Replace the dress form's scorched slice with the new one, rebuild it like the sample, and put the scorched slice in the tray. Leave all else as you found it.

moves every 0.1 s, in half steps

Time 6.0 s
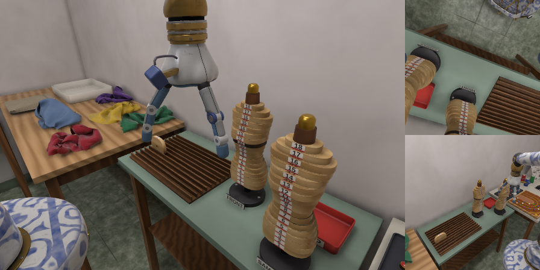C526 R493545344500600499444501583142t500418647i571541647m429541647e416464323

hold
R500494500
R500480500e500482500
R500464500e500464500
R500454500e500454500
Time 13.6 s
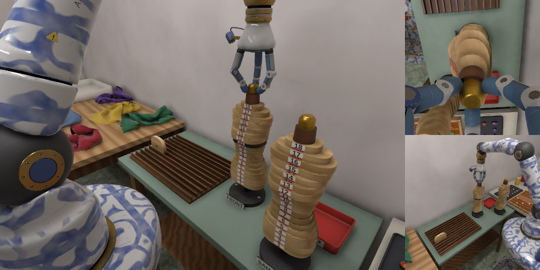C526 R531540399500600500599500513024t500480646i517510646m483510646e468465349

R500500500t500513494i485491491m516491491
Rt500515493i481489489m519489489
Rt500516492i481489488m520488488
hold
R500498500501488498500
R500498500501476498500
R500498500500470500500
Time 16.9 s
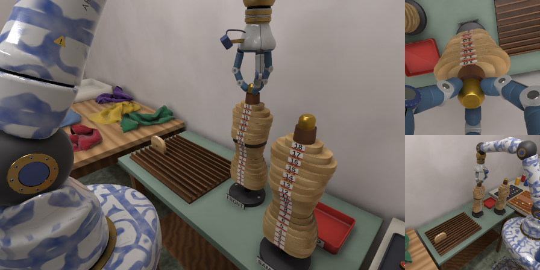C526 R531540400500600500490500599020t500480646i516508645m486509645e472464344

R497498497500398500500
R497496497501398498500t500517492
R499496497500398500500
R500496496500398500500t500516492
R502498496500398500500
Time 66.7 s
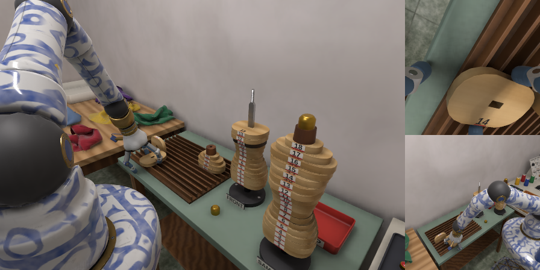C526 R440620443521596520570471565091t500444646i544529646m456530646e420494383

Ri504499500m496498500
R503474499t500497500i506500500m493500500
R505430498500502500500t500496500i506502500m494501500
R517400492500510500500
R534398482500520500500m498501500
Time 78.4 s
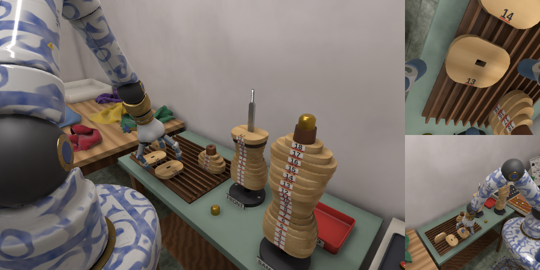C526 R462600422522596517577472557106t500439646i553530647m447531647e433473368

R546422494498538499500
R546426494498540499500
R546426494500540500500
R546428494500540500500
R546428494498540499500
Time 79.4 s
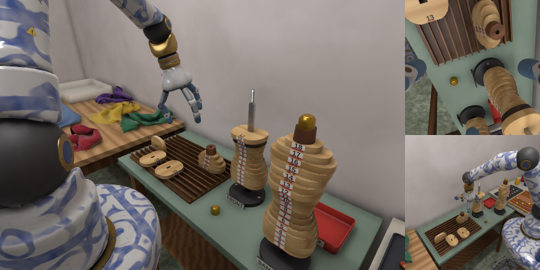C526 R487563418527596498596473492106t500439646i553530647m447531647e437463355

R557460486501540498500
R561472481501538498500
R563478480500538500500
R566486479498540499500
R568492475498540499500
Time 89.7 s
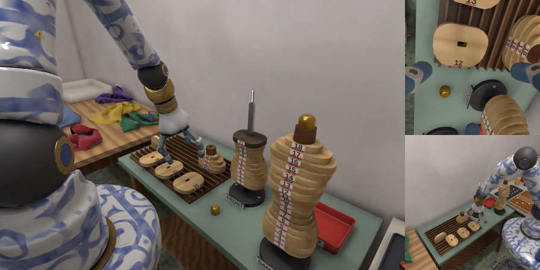C526 R484587405527596511588471538089t500446647i545526647m455526647e440464356

R526436516499540497500m496502499
R528436517501540498500
R528438515501540498500
R529440513499540497500m499501500
R532444512498540499500
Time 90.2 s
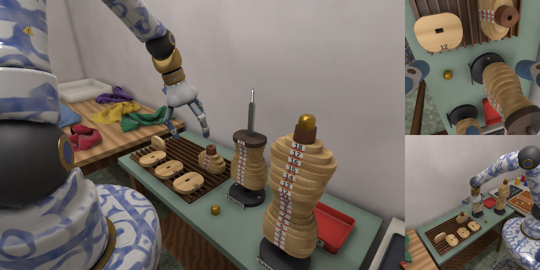C526 R491571409530595500595470504100t500442647i550529647m450529646e437462353

R535450511498538499500
R541458507499538497500
R542466503501540498500
R546472500501540498500
R550478496499540497500
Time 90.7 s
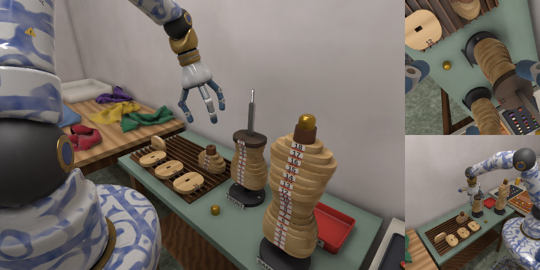C526 R502561410529595490590469470100t500442647i550529647m449529647e439465357

R551484494499538497500
R553488493501538498500
R557494490501538498500
R560500487501538498500
R561514485499538497500
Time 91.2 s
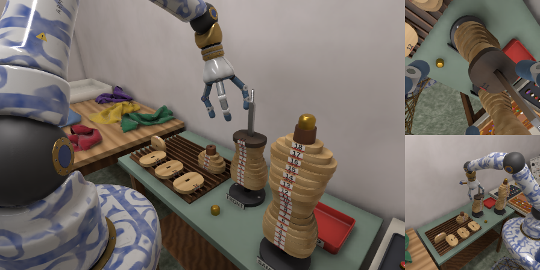C526 R517559407525595480574468441100t500442647i550529647m449529647e445471366

R557528486499536497500
R540544489500524500500
R524554491
R509538495501502498500
R501514498
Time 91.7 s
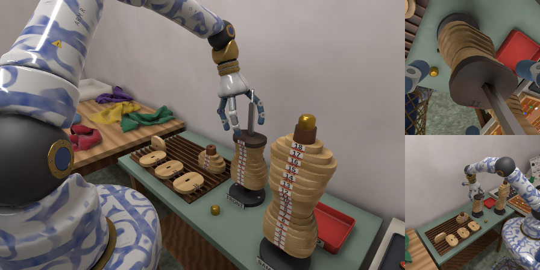C526 R524569404522594476564467430100t500442647i550529647m449529647e451478373

hold
hold
R501512498
R503526497
R504532495
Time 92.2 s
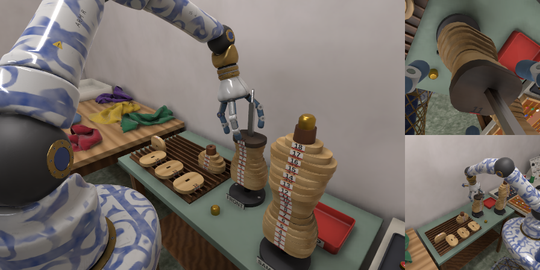C526 R525573404522594476564467431100t500442647i550529647m449529647e451479374

R504530495t500503500i498499500m502498500
R503520499t500509500i493496500m507496500
Rt500511500i490494500m510494500
R500502500t500502500i497498500m504498500
R498502499t500496500i499500500
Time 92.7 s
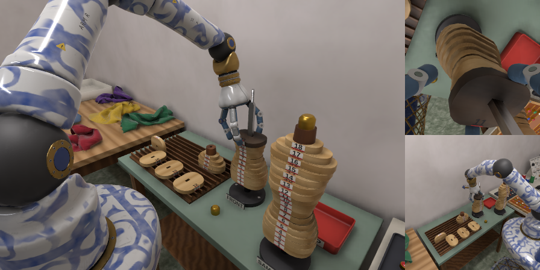C526 R525577403522594476564467431085t500450647i544525647m456525647e452481375

Rt500499500i497499500m500501500
R500500500i497499500m503498500
Rt500509499i491494499m510494499
Rt500513498i485491497m516490497
Rt500513498i483490496m518490496
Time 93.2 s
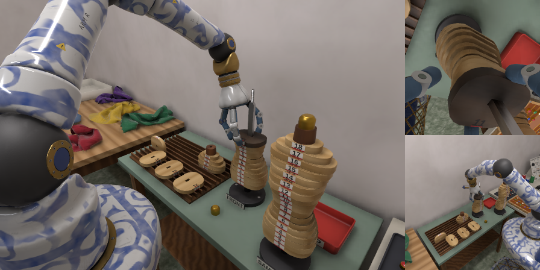C526 R525577403522594476564467430075t500458646i541522647m458522646e452481375

Rt500498501i499500500m502501500
Ri499502500
Rt500493501
Ri497501500
Rm504500500
R500498500i496500500
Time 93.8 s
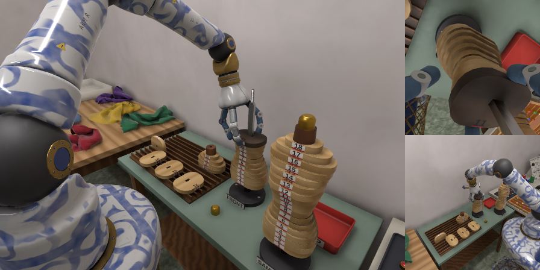C526 R525577403522595476564467431080t500454646i543524647m457524647e452481375

R500488500
R500474500m505499500
R500454500i495499500
R500438500
R500430500m506499500
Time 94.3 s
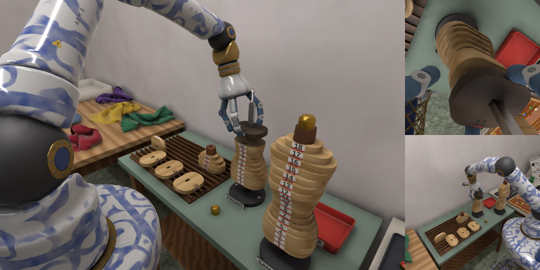C526 R525568403523595476564467430080t500454646i542524647m457524647e451478372

R498428499i495499500m506498500
R499428497i494498500
R500428500m507498499
R500430500i493498499
R500430500
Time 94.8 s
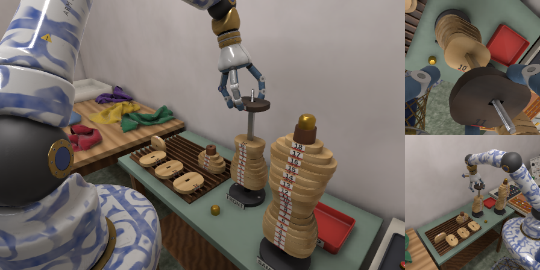C526 R525549403523595476564467430079t500454646i542524647m458524647e450472366

R498428499
R501434498i492498499m507499500
R501460498
R500486500m508499499
hold
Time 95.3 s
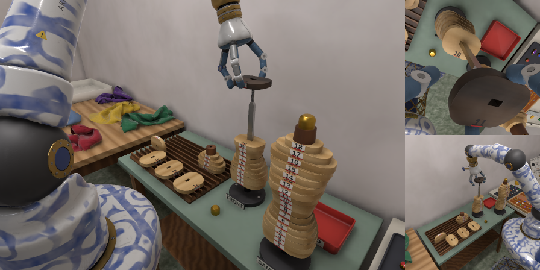C526 R525537403523594476564467430079t500454646i542523647m458524647e450470363

R500500500i492499499m509498499
Ri491499499
R523498493501498503500
R563498482503492503500
R594496471505490504500m509499499
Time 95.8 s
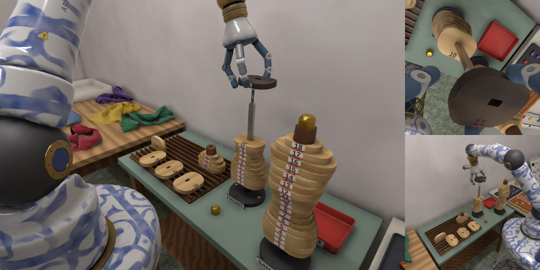C526 R530536402522595477566469432079t500454646i542523647m458523647e454471364

R604496467504488506500i490499499m510499499
R600500466502488505500
R597510459505486504500
R591522453505486504500
R581534444505484504500i489499499m511499499
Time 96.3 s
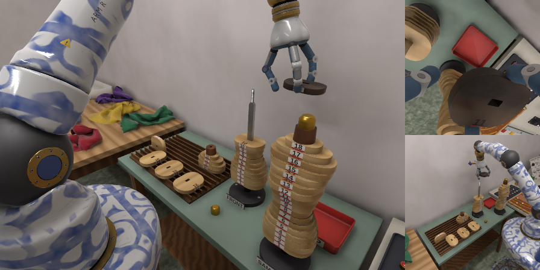C526 R556538392518597483575475439079t500454646i542523647m458523647e473477363

R570548439505484504500
R560556437507486505500
R553564438507486505500m511498499
R545574443505484504500i488499499
R531584450504484506500
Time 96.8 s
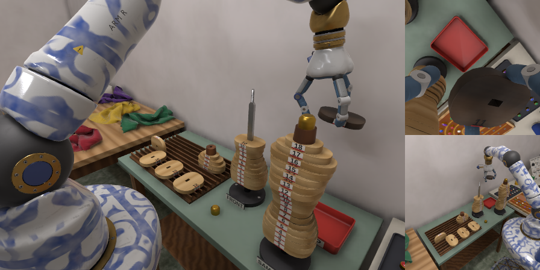C526 R572554376515598489584482449079t500454646i542523647m458524647e485480357

R517592457506484507500m512498498e529518493
R504596467506484507500
R492598474505484504500
R484600478505486504500i487499498
R482600481504486506500m512498499
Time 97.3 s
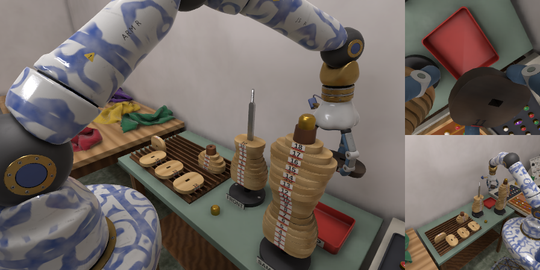C526 R572580367510599495592489461078t500454646i542524647m459523646e492485356

R483600484504486506500
R486596487503490503500
R491588492502494501500i487498498
R495580496502496501500m513498498
R498560499i487498498
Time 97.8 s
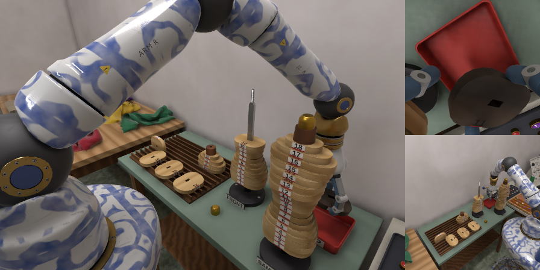C526 R569605365507600498595493469079t500454646i541524646m458524647e500494356

R500528500m514498498
Ri486498498
hold
hold
R497526497m515498498
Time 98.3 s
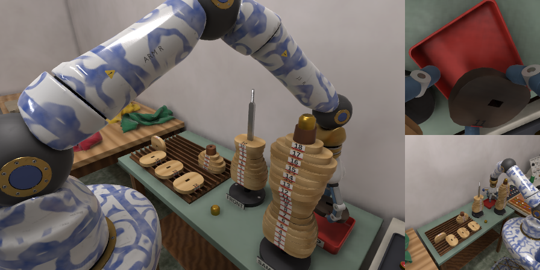C526 R569609365507600498595493469078t500454646i541524646m458524646e501496356

R496554494
R498558495
R501544498
R500534500
R500526500t500497500i488499499m513499499
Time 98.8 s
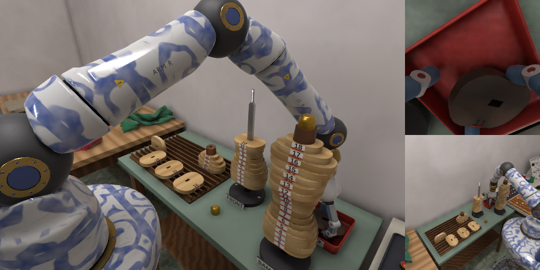C526 R568622364506600498595493469078t500454646i541524646m458524646e505503357

R500514500t500491500i494502500m507503500
R500506500t500490500i496503500m505504500
Rt500493500i497504500m504504500
R500498500i498503500m502503500
Ri499502500m501502500
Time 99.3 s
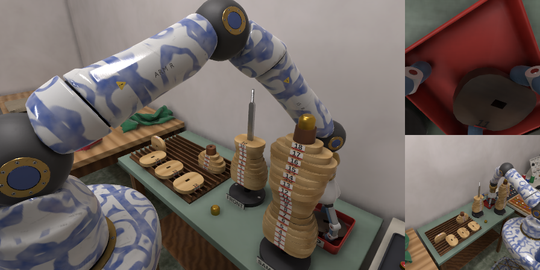C526 R568623364507600498595493469090t500444646i543528647m458529647e505504357

Ri500501500m500501500
Ri501501500m499501500
Ri502500500m498501500
Ri502500500m498500500
Ri504499500m496499500
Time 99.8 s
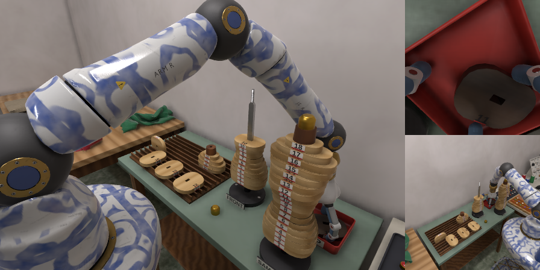C526 R568623364507600498595493469092t500444646i545529647m456530647e505504357

Ri504499500m495498500
hold
hold
R498468499
R498436499t500504500i498499500m502499500
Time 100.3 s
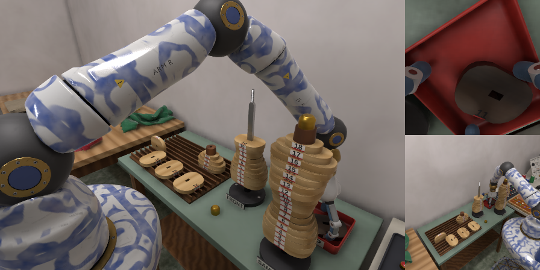C526 R568618364507600498595493469096t500444646i548528647m452528647e504502357

R497408501t500509500i493496500m507496500
R498398504500498500500t500512500i490494500m510495500
R493392510499494502500t500511500i490494500m510495500
R488390517501490503500t500511500i490494500m510494500
R486392522501488503500t500511500i489494500m510494500
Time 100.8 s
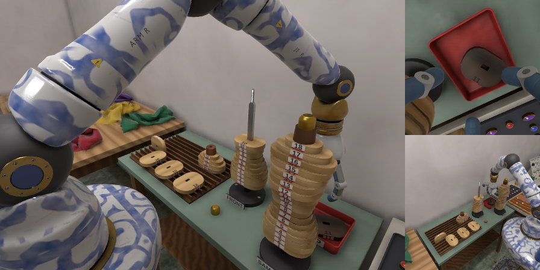C526 R566591367507600499596493474066t500460647i536521647m464521647e495487354

R484394526501486503500t500512500i489494500m511493500
R484396526501486503500t500511500i490494500m511494500
R484394526501486503500t500504499i495497498m506497498
R482394525502486501500t500501500i498499500m502499500
R482394525501486503500t500502500i497498499m503498499
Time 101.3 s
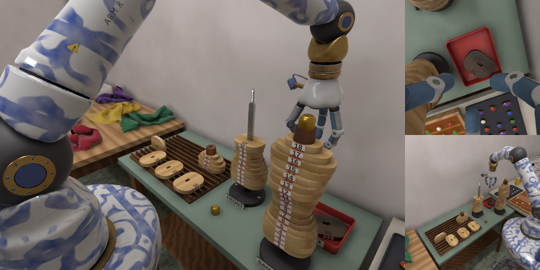C526 R562563373506600501599494486044t500470646i526515646m474515646e486475350

R484396526501488503500t500508498i491495497m509495497e475478493
R483396528501486503500t500501500i499499500m501499500e476482496
R476396531501486503500t500505499i494496498m506496498
R468404532501484503500t500497501i504502502m496502502
R452422544503482503500t500498501
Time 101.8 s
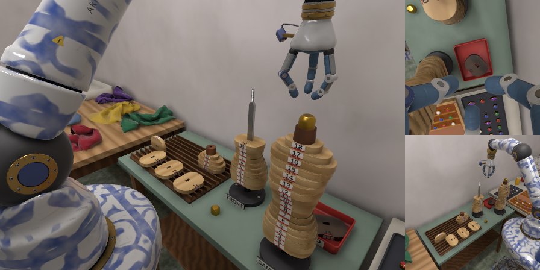C526 R556537381504600503600496499034t500474646i521512645m479512646e479469348

R433442553503480503500
R418468558501480503500
R411486559502480501500
R410498561503480503500
R408500560503482503500
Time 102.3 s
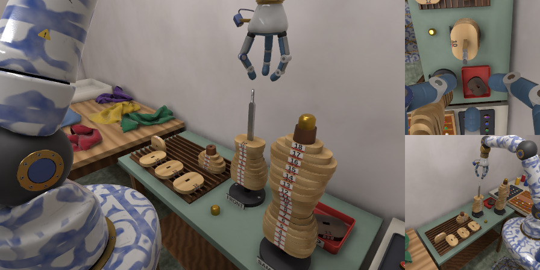C526 R533531397501600506598498517040t500472647i524514647m476514647e467463346

R410504561503482503500
R409508563503480503500
R417520564503480503500
R424534567503482503500
R433552567501482503500
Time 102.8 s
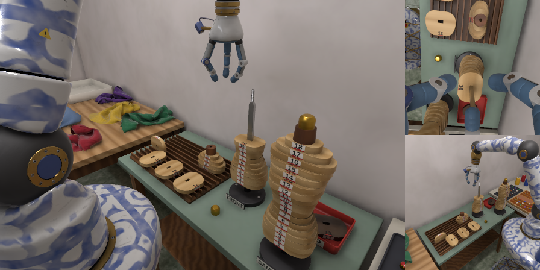C526 R512536414498600508594499534040t500472647i524514647m476514647e460462348

R442564566502482501500
R452572564504484502500
R455576563504486502500
R455578563504486502500
R454576565504484502500
